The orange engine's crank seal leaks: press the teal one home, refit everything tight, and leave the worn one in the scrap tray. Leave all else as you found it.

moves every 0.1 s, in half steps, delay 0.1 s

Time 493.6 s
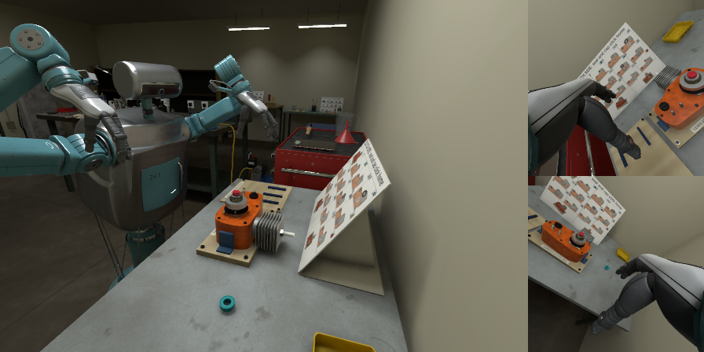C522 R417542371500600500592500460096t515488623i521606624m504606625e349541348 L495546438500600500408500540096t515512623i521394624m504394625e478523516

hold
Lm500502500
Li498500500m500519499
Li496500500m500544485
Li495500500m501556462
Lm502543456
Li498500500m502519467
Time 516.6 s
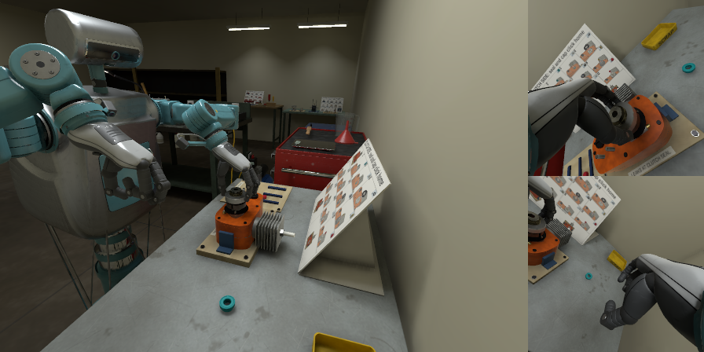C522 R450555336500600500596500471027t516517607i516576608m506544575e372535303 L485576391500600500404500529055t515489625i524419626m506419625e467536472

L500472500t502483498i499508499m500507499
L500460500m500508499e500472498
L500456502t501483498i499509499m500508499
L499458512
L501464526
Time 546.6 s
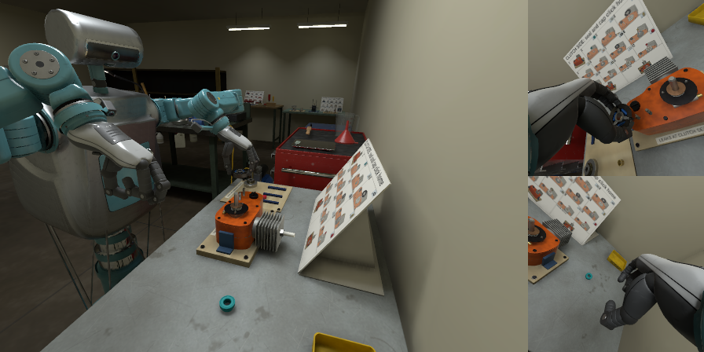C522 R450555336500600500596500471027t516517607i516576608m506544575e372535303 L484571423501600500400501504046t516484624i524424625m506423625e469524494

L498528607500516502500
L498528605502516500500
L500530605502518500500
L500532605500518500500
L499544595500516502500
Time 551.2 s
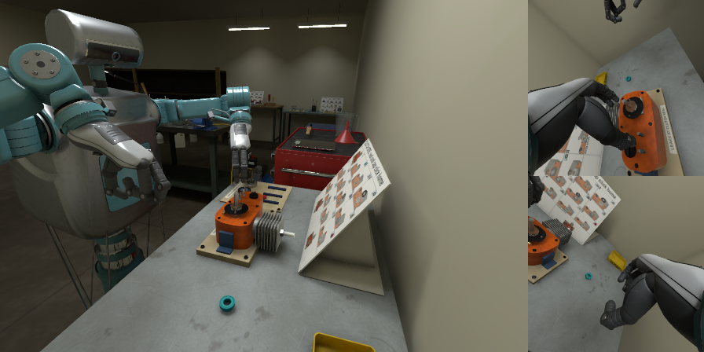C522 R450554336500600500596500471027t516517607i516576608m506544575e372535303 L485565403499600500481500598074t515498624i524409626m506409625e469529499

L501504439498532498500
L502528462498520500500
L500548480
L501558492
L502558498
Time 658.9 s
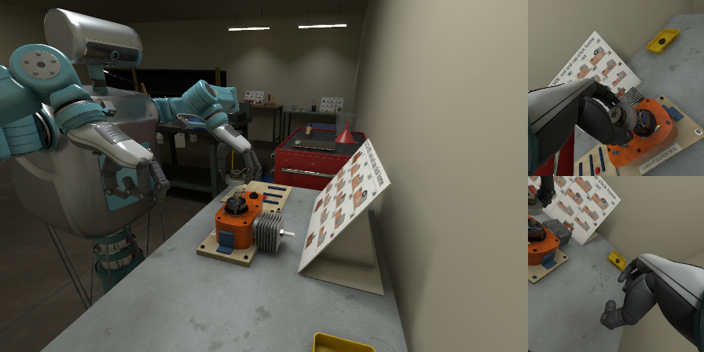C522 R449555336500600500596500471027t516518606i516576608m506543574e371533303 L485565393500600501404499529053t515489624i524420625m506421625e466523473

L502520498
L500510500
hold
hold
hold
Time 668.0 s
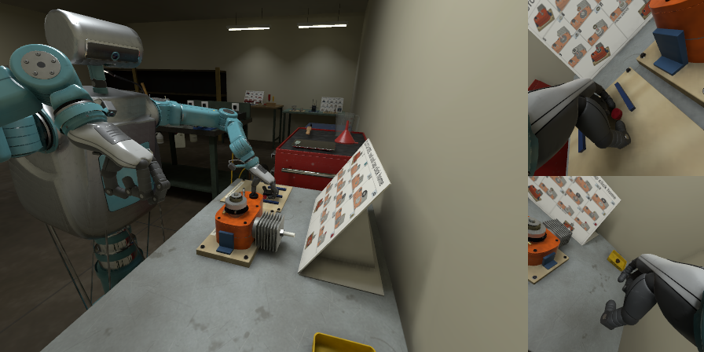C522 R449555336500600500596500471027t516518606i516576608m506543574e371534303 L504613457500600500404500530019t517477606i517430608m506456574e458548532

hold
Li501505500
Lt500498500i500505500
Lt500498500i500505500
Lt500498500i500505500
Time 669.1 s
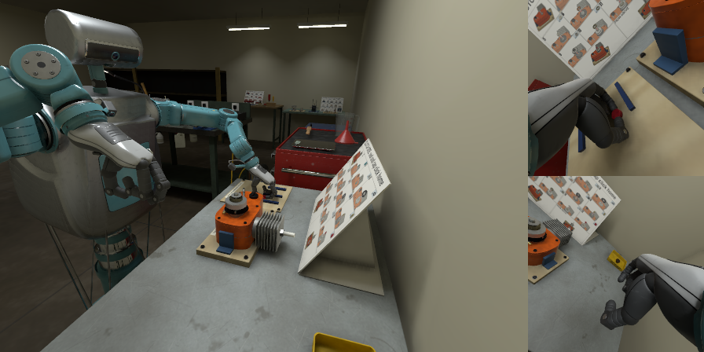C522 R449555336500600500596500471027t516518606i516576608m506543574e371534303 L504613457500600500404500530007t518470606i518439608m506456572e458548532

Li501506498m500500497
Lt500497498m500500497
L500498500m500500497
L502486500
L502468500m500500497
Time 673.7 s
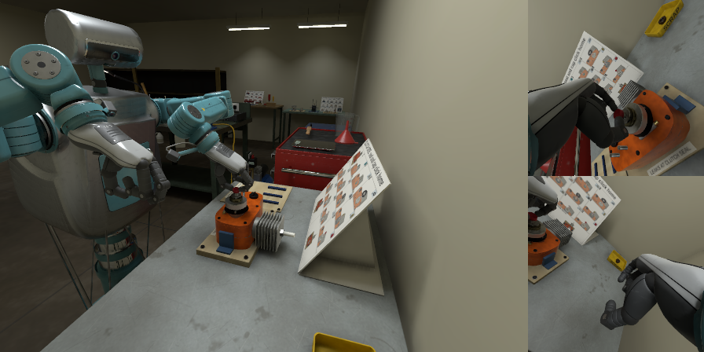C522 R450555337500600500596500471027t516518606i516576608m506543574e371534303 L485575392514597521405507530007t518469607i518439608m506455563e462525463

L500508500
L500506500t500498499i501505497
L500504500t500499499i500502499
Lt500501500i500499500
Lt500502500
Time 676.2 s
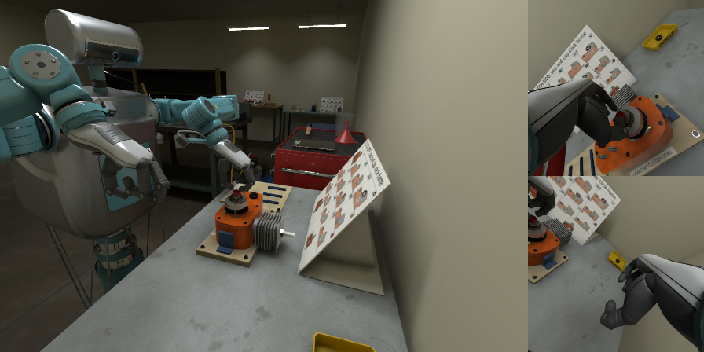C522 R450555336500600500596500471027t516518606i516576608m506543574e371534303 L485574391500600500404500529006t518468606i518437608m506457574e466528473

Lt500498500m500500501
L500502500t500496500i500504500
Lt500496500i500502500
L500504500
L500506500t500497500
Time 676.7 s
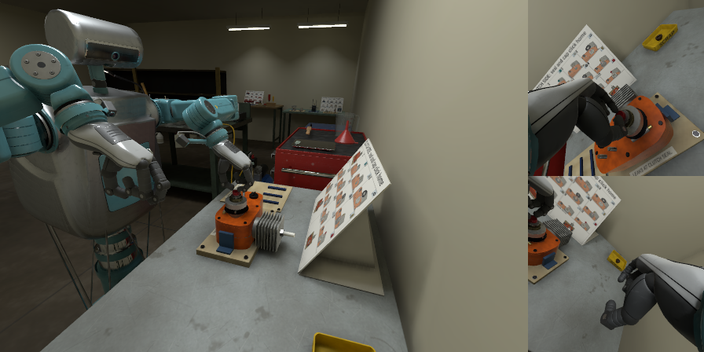C522 R450555336500600500596500471027t516518606i516576608m506543574e371534303 L485575392500600500404500529001t518465607i518443608m507457574e466528473

L500508500t500501499i500502499
L500510500t500499498i500504498m500500497
L500512500t501497497i501505497
L500514500m500500497
L498516500m500500497
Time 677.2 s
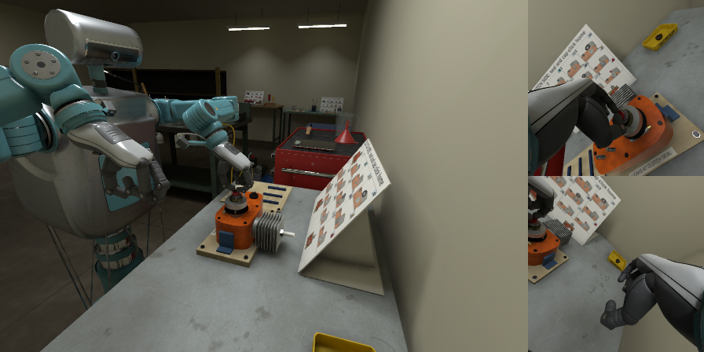C522 R449555337500600500596500471027t516518606i516576608m506543574e371534303 L485576391501600499404501529000t518463604i519447605m507457572e467529473

L498518500m500500497
L498520500t500499501i500501501m500500497
L498520500t500500501i500500502m500500497
L498522500m500500497
Lm500500497
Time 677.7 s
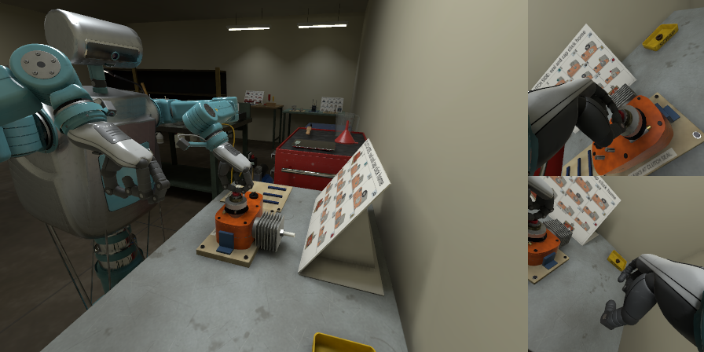C522 R449554337500600500596499471027t516518606i516576608m506543574e371534303 L485576391501600499404501529000t518461603i520448604m507457567e467530473

Lm500500497
hold
L498520500
L498512500m500499498
L496504500m500499499
L496494500t499501502i499499502m500500502
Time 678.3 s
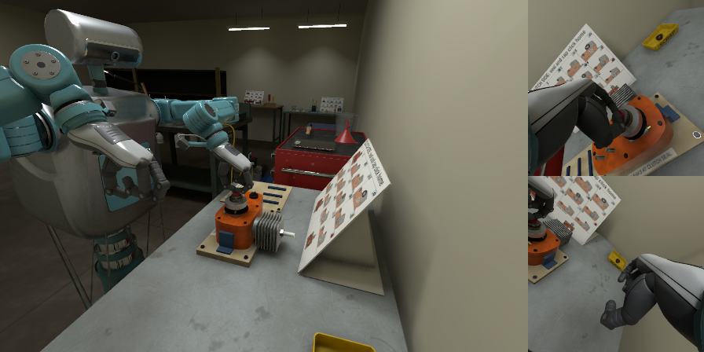C522 R449555337500600500596500471027t516518606i516576608m506543574e371534303 L485576391501600499404501529000t518461603i520448604m507456563e467530473

L498486500t500503502i499495502m500500506
L500482500t499507502i498490502
L500480500t500503502i499495502m500500505
L500482500t500507501i499492501
L500486500t499508501i499492500
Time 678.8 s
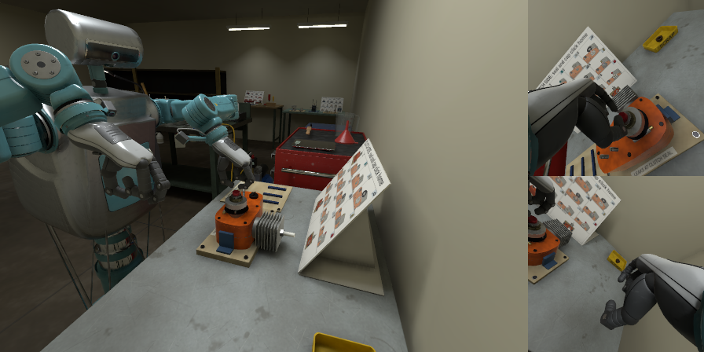C522 R450555336500600500596500471027t516518606i516576608m506543574e371534303 L485572391500600500404500529004t518466606i518440608m507456570e466528473

L500492500m499500502
L500496500m499500504
L500498500t500502500
hold
hold
L500482500t500503500i500498500
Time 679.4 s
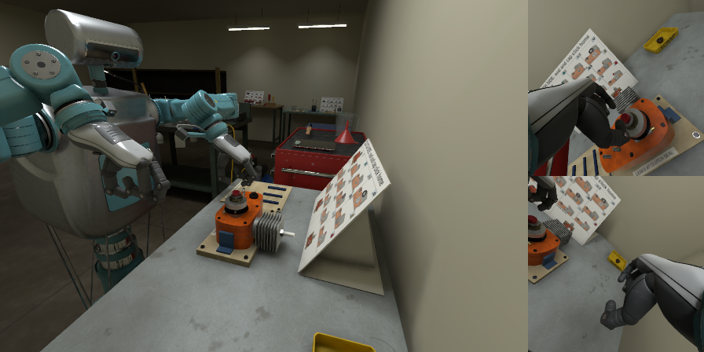C522 R450555336500600500596500471027t516518606i516576608m506543574e371534303 L485570392500600500404500529015t517474607i517432608m506456574e466527473

L500460500
L498440502t499507500i499492500e494464499
L495430511t499502500i499498500e493454507
L490430533t499506500i499494500
L483438562t500502500i500498500
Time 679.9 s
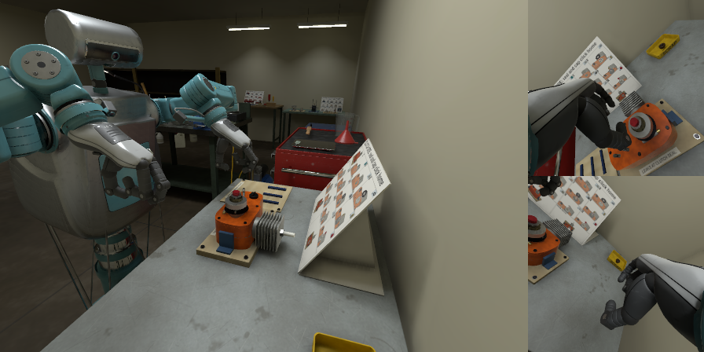C522 R450555336500600500596500471027t516518606i516576608m506543574e371534303 L484559392500600500404500529024t517480607i516426608m506456574e465520473

L479458583t499508504i499493504
L476474593t500504503i500498500
L475484597502500502500t499507506i499493506
L473484600i499496504
L473484600t499507509i499490513e492494591
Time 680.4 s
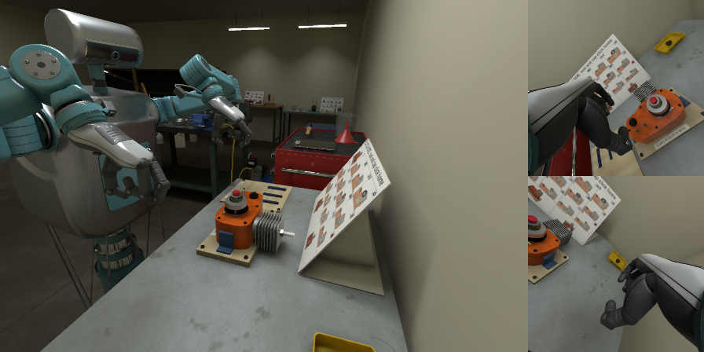C522 R450555336500600500596500471027t516518606i516576608m506543574e371533303 L479548414501600499404501530033t516486611i516421610m506456574e467516492

L475484599t500504507i500497507e486494592
L475486595t500504506i500495508e484500588
L476488589t500502503i500500501e479506583
L480486577t500506505i500494504e476500571
L483490564t500503503i501499502
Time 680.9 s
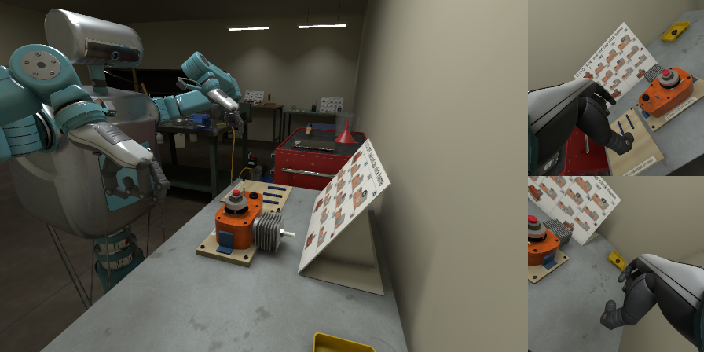C522 R450555336500600500596500471027t516518606i516576608m506543574e371534303 L472544439500600499404501530045t515494620i515411623m506456574e463515516

L487494548t502506503i501494502
L492496533t500510501i500491500
L496498517t501509500
Lt499506500
L500500500i500499500
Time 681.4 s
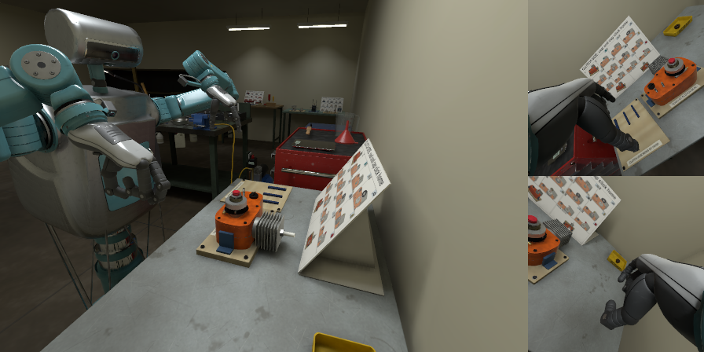C522 R450555337500600500596500471027t516518606i516576608m506543574e371533303 L469542451500600500404500530063t516506625i515400625m506456574e459516527

hold
hold
hold
hold
hold
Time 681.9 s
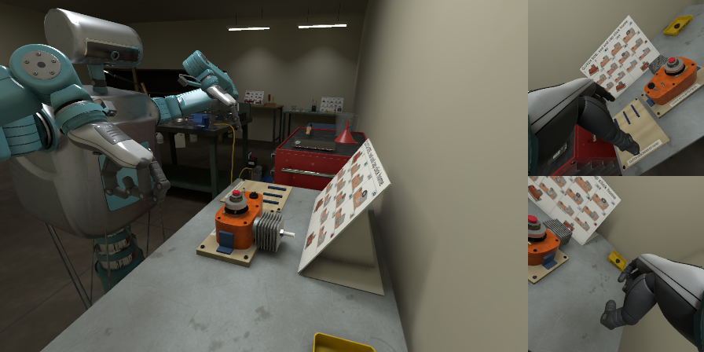C522 R450555336500600500596500471027t516518606i516576608m506543574e371533303 L469542451500600500404500529065t515507624i515399625m506456574e459516527

hold
hold
hold
hold
hold
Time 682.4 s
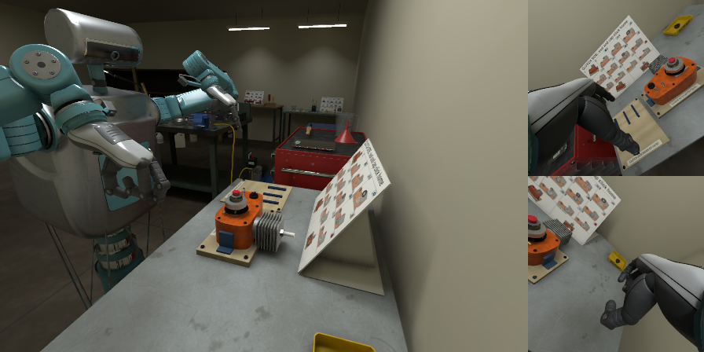C522 R450555336500600500596500471027t516518606i516576608m506543574e371533303 L469542451500600500404500529065t515507624i515399625m506456574e459516527

done
